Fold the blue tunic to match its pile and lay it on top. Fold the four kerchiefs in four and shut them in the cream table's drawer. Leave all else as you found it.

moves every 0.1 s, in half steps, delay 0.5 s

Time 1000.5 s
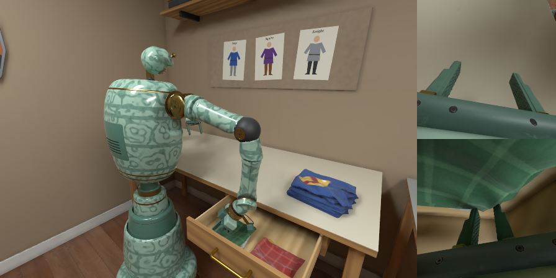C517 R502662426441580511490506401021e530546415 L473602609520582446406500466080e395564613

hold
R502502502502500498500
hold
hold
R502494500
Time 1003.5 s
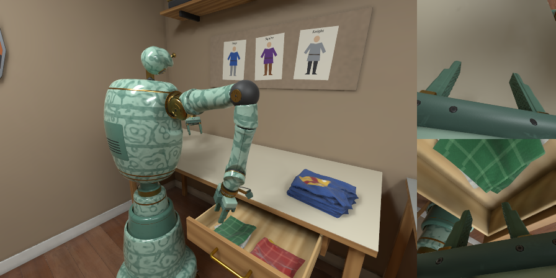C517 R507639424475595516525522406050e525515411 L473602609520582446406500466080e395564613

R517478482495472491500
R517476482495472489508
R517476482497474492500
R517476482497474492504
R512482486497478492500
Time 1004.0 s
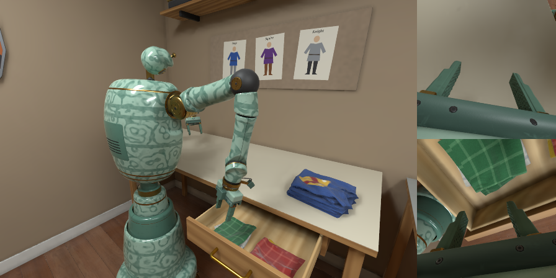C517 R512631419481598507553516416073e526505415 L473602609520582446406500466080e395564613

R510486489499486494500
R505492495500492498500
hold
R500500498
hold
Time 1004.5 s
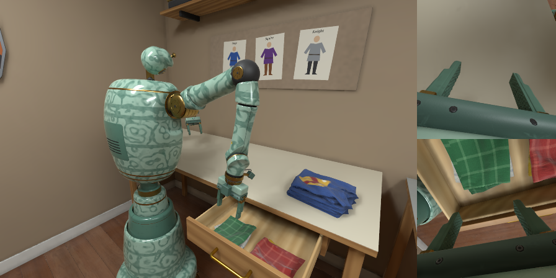C517 R516625414489599500573508432085e527499420 L473602609520582446406500466080e395564613

hold
R494500485499500496493
R488502468497500492480
R485504451498500486500
R482506439499500482487
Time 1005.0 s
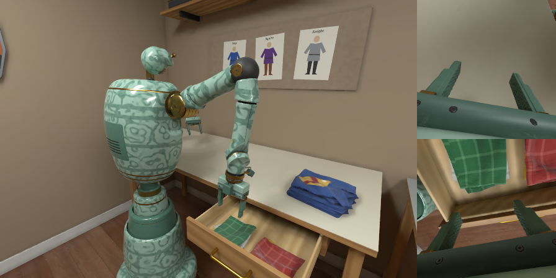C517 R517625414490600499575507434085e526498420 L473602609520582446406500466080e395564613

R479506434499500482500
R479506432497500481488
R479508432497500481500
R479510434497500481492
R478518438497498481500e516560490
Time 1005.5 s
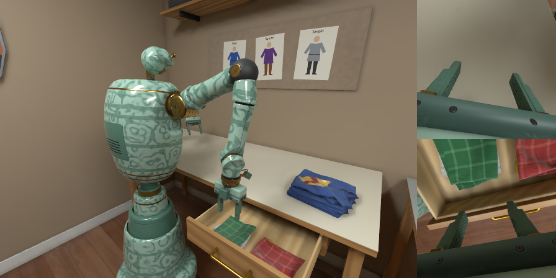C517 R515625406498600498575500434052e525499418 L473602609520582446406500466080e395564613

R478526440496498483492e523584495
R478532440496498483500e521600497
R480532445496498483496e514604498
R482526455496500487500
R486518468497500492500
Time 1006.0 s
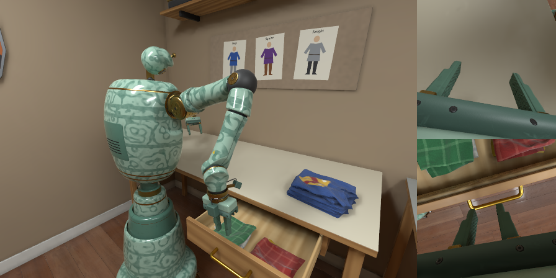C517 R508629386518598496574484435032e524511411 L473602609520582446406500466080e395564613

R492510485499500494500
R499504496
hold
hold
R502508500
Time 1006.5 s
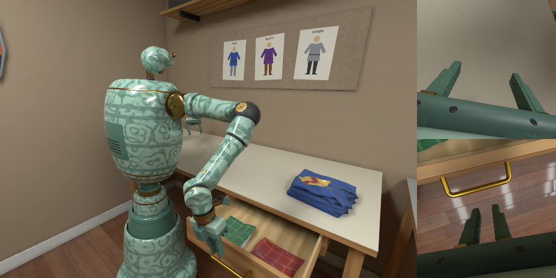C517 R504636374529595494572474436020e527532410 L473602609520582446406500466080e395564613

R504520501500500498497
R506534499502498498500
R506544499502498498500e489534494
R506546499503498496500
R506542499
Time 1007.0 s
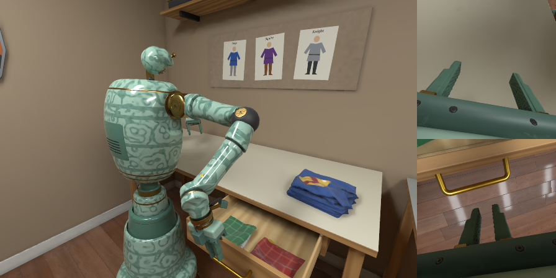C517 R503637372531595494572472436020e527536410 L473602609520582446406500466080e395564613

R509546505502500498500
R511544508
R507536507
R505524505
R502512502
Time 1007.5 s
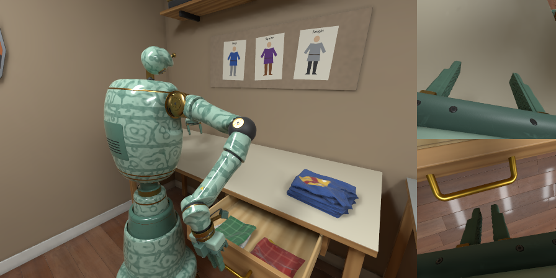C517 R505648372533594497572472437017e525544409 L473602609520582446406500466080e395564613

hold
hold
hold
R505498507
R514498516
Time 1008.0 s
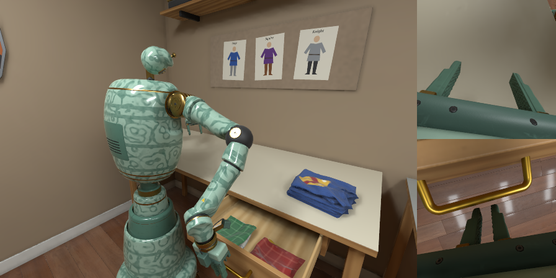C517 R507657374534594497572472436017e522552410 L473602609520582446406500466080e395564613

R523500523
R526500530
R535500539
R537500541
R537500541
R537500541
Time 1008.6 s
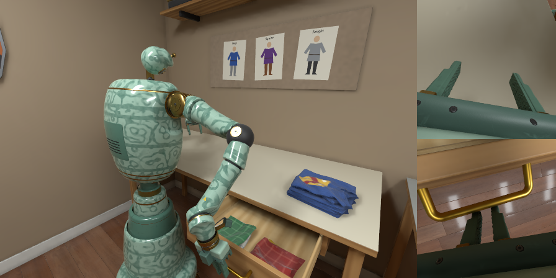C517 R509657376533594497572472437017e523550410 L473602609520582446406500466080e395564613

R537500541
R537500541
R539500542
R539500542
R537500541503498496500
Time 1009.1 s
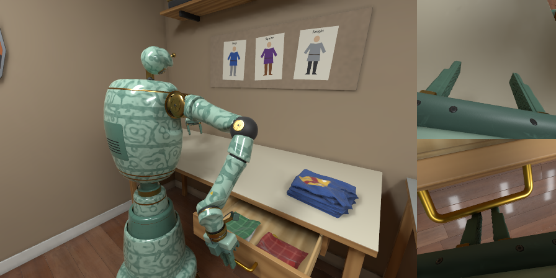C517 R516657384533594496572472436017e526544411 L473602609520582446406500466080e395564613

R537500541
R539500542
R539500542
R539500542
R539500542
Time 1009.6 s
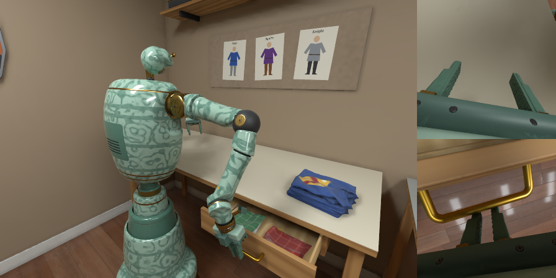C517 R525657394533594496572472436017e529538412 L473602609520582446406500466080e395564613

R539500542
R537500540
R539500542
R539500542
R539500542
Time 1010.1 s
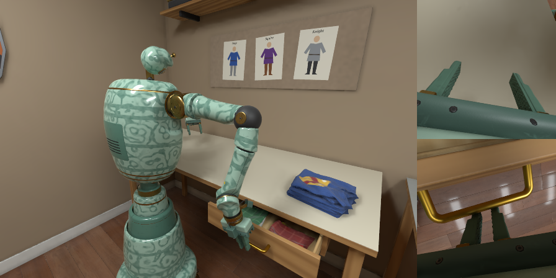C517 R533657403533594496572472436016e529535413 L473602609520582446406500466080e395564613

R537500540
R531500535
R525500526
R518498517
R511498510502498498500
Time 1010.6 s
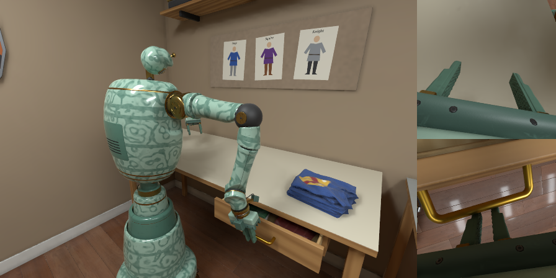C517 R540657412533594496572472436017e530534413 L473602609520582446406500466080e395564613

hold
hold
R507498507
R511498510
R512498512
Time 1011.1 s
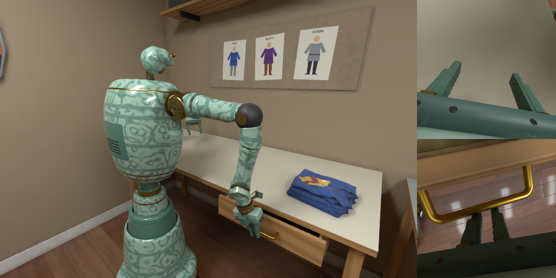C517 R545657417533594497572473436016e530534414 L473602609520582446406500466080e395564613

R514500512
R514500514
R514498514
R514498514
R514498514
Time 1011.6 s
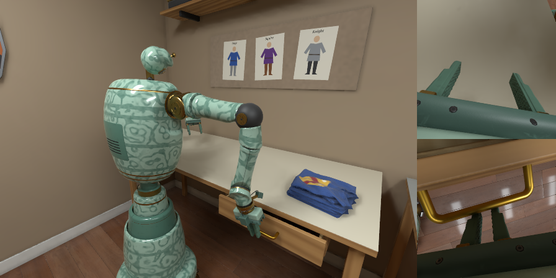C517 R546657418533594497572473437016e530534414 L473602609520582446406500466080e395564613

R514498512
R512498512
R514498512
R514498514
R514500514
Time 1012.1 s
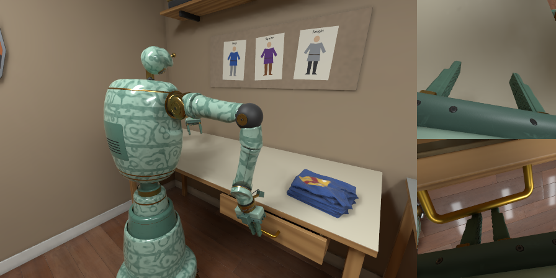C517 R547657420533594497572473436016e531534414 L473602609520582446406500466080e395564613

R514500514
R512498512
R512498512
R514498512
R514498514
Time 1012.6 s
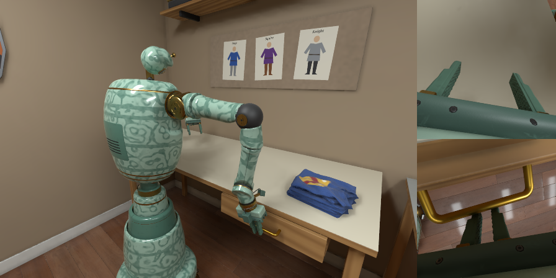C517 R549657421533594497572473436016e531534414 L473602609520582446406500466080e395564613

R514500514
R514500512
R512498512
R514498512
R516498514e507502509 Le500502500
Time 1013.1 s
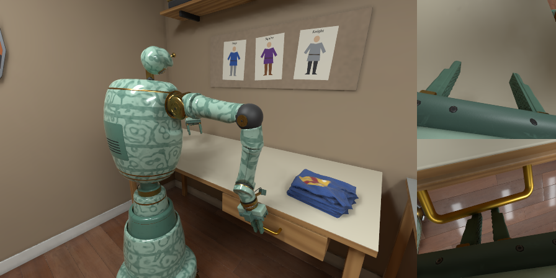C517 R551657423533594497572473437016e531534414 L473602609520582446406500466080e395564613

R518498515e508502513
R502500500500500498500e502498502
Re493502491 Le500494498
R502500502502498498500
hold
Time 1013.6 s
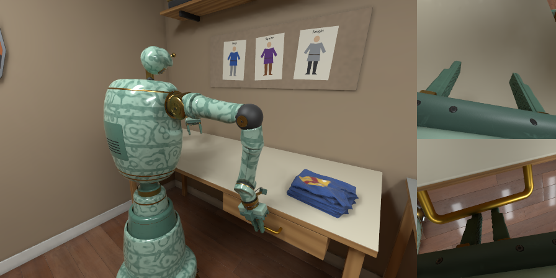C517 R551657424533594497572473436016e531534415 L473601609520582446406501466080e395565613

hold
hold
R497496495500498498503
R488496486503498496509
R476494472
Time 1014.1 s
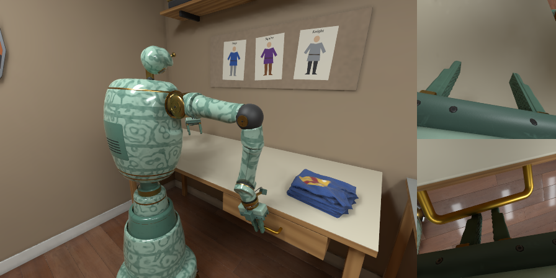C517 R551657424533594497572473436017e531534415 L473602609520582446406500466080e395564613

R469492463500500500509
R471486464500500500500
R476478468502498498510
R484466473
R491458481502500500510
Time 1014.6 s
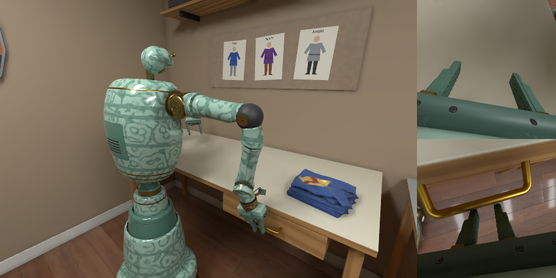C517 R549657421534594498572472437026e531533414 L473602609520582446406500466080e395564613

R493454481504500501500e489452492
R495452481504500501510e489452494
R494452483504500501500e488452496
R495452481502500500505
R494464485502500500500
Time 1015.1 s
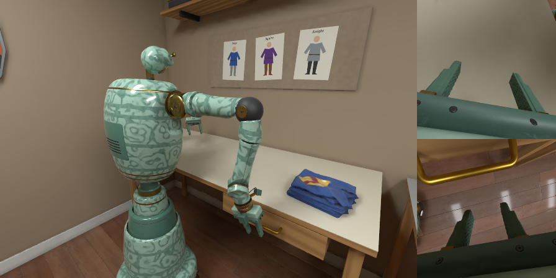C517 R543649413535594500573473437055e530526413 L473602609520582446406500466080e395564613

R495474491
R499486496502498500500
R500496498
R500500498500500500500
hold
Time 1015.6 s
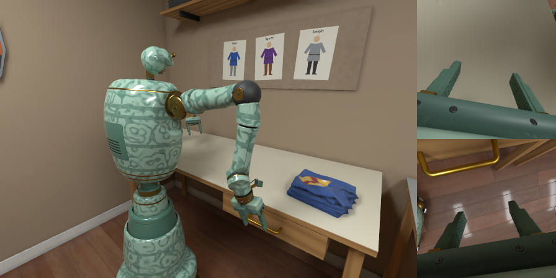C517 R541637408535594502573475436070e527514412 L473602609520582446406500466080e395564613

hold
R506486497500500498503
R515472494502502498505
R521458491504502499500
R528446488505502497504
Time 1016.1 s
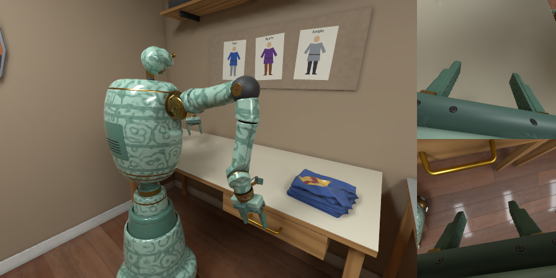C517 R541636408534594503573475436070e526512412 L473602609520582446406500466080e395564613

R530442486505502497500
R532442488505502497503e458454486
R532442488505500495500
R530442486505502495503
R531442484505502497500
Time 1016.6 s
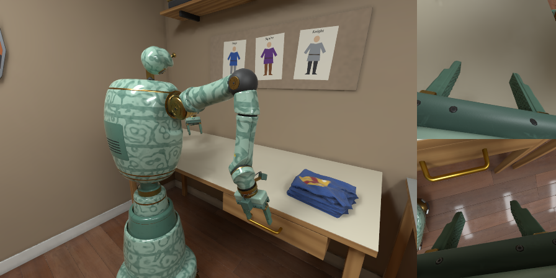C517 R545628406536593505572476435079e524507412 L473602609520582446406500466080e395564613

R532442486505502497504
R532440488505502497500
R530442488505502497500
R523454491
R515468492502500498500
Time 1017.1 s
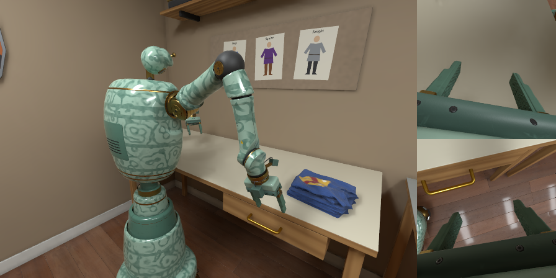C517 R555611402540591508570475433085e512493409 L473602609520582446406500466080e395564613

R509482495502500498500
hold
hold
hold
hold
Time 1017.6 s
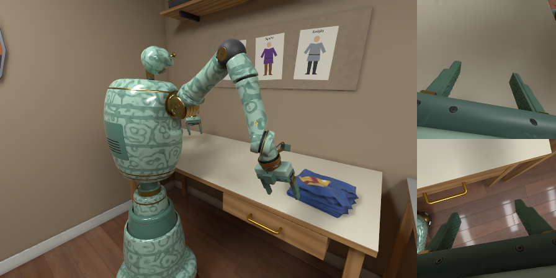C517 R561598399542590510569476431089e515485418 L473602609520582446406500466080e395564613

hold
R498500500
hold
R498500498
hold
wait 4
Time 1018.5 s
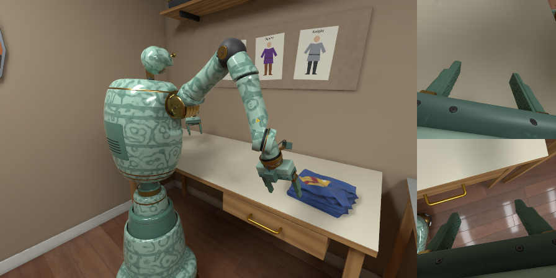C517 R562597399542590511568476431089e516484420 L473602609520582446406500466080e395564613

hold
hold
hold
hold
hold
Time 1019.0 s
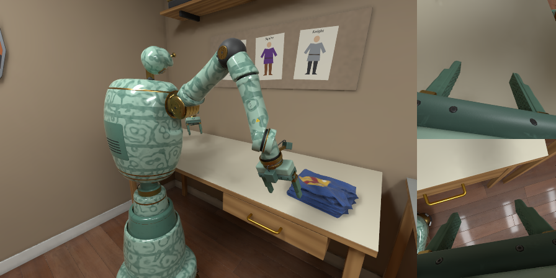C517 R562597399542590511568476431089e516484420 L473602609520582446406500466080e395564613

hold
hold
hold
hold
hold
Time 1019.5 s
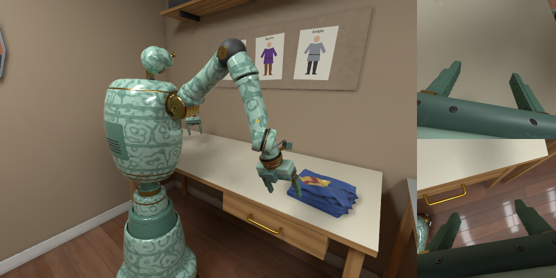C517 R562597399542590511568476431089e516484420 L473602609520582446406500466080e395564613

done
